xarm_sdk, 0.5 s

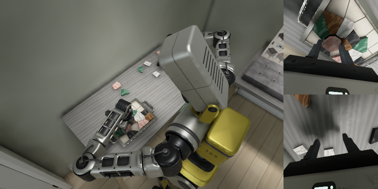R 432 -407 856, -1 1 -100, -100 2 1, 68. L 343 128 857, -1 0 -100, 32 -95 0, 52. Base. Camera 16 412 1766, 35 -46 -82, -79 -62 0
right.set_servo_cartesian([431.9, -406.7, 856.5, 179.7, 0.3, -91.3])
right.set_gripper_position(522)
left.set_servo_cartesian([343.0, 128.4, 856.7, -179.8, 0.3, 18.7])
left.set_gripper_position(400)
base.move(0.0, 0.0, 0.0)

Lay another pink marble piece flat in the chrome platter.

right.set_servo_cartesian([474.3, -523.9, 851.9, 179.6, 0.1, -117.6])
left.set_servo_cartesian([343.3, 128.4, 857.0, -179.8, 0.3, 18.8])
left.set_gripper_position(323)
